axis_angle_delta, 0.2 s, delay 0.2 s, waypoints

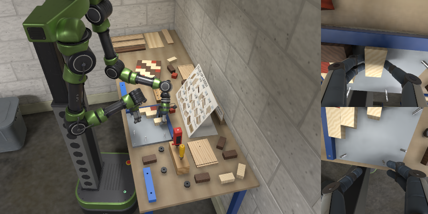R 263 -35 137, 0 0 -100, 50 -87 0, 56, tips 0 -37 145, 12 36 147, -12 36 147. L 419 32 44, -23 -5 -97, 25 -97 -1, 36, tips 0 27 145, 12 -26 146, -12 -26 146. Base. Camera 452 -1193 1345, -2 72 -69, 100 3 0

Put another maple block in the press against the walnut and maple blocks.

right position: 0.1 0.0 0.0; gripper: 5.6; thumb: 0.0 0.0 0.0; index: 0.0 0.1 0.0; middle: 0.0 0.1 0.0
left position: 0.0 0.0 0.0; rotation: -1.00 -0.06 0.08 0.4; gripper: 4.3; thumb: 0.0 0.4 0.0; index: 0.0 -0.4 0.0; middle: 0.0 -0.4 0.0
